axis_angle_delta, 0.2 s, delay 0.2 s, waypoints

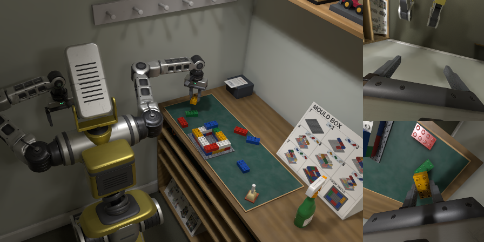R 314 -583 109, 1 0 -100, 73 68 0, 31. L 334 73 175, 0 0 -100, 0 100 0, 110. Base. Camera -1031 236 1216, 68 -38 -63, -46 -89 3

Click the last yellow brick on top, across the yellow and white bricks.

right position: -11.8 4.7 0.9; rotation: -0.01 0.01 -1.00 31.0; gripper: 2.1
left position: 0.0 0.0 0.0
base: 0.0 0.0 0.0
